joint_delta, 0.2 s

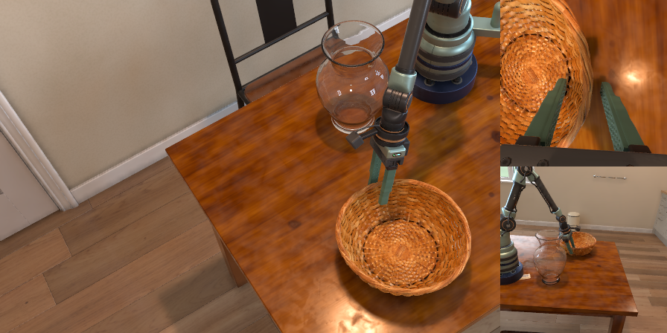R joints 13 18 130 11 -133, 394 -88 69, 34 -8 -94, -81 -52 -26, 46. Camera 1135 -10 1306, -50 -25 -83, -25 96 -13

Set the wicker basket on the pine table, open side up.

R502498500502498510
